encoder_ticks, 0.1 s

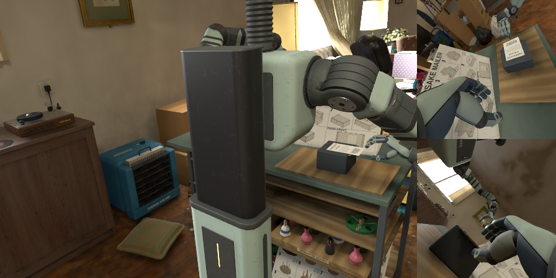R joints 46 39 96 46 -36 -90 -94, 478 -172 812, -3 88 -48, -1 48 88, 31, tips 13 17 105, 18 61 105, 4 61 105, -10 63 102. L joints 117 35 60 91 51 -22 -77, 524 150 938, -21 15 -97, -60 76 24, 41, tips 13 -13 104, 18 -66 105, 4 -66 105, -10 -67 102. Torso joints 699. Base. Camera -632 -448 1283, 68 65 -35, 66 -74 -9
2572,2488,3146,2573,1641,1029,983,31,13,17,105,18,61,105,4,61,105,-10,63,102,3377,2446,2733,3087,2626,1797,1170,41,13,-13,104,18,-66,105,4,-66,105,-10,-67,102,699,0,0,2048

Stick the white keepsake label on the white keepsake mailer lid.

2576,2486,3127,2589,1630,1051,984,32,13,17,105,18,62,105,4,61,105,-10,63,102,3377,2446,2733,3087,2626,1797,1170,41,13,-13,105,18,-66,105,4,-66,105,-10,-66,102,699,0,0,2048
